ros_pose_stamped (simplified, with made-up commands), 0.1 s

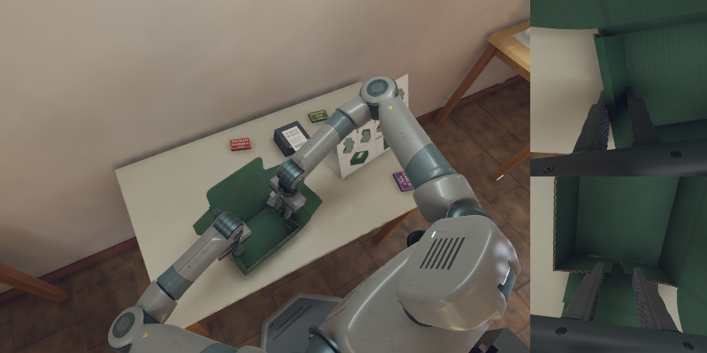R 481 -117 89, 1 0 -100, 100 3 1, 39. L 471 114 45, 0 -2 -100, 2 -100 2, 22. Base. Camera 159 279 1149, 38 -35 -85, -62 -78 4
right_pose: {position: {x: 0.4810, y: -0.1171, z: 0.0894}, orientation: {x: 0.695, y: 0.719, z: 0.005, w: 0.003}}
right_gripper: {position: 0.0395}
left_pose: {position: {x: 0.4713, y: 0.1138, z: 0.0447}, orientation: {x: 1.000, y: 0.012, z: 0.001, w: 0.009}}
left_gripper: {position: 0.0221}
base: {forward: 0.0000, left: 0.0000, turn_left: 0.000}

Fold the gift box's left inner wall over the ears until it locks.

right_pose: {position: {x: 0.4793, y: -0.1191, z: 0.0811}, orientation: {x: 0.696, y: 0.718, z: 0.000, w: 0.002}}
right_gripper: {position: 0.0410}
left_pose: {position: {x: 0.4718, y: 0.1227, z: 0.0483}, orientation: {x: 1.000, y: 0.012, z: 0.000, w: 0.002}}
left_gripper: {position: 0.0073}
base: {forward: 0.0000, left: 0.0002, turn_left: 0.000}
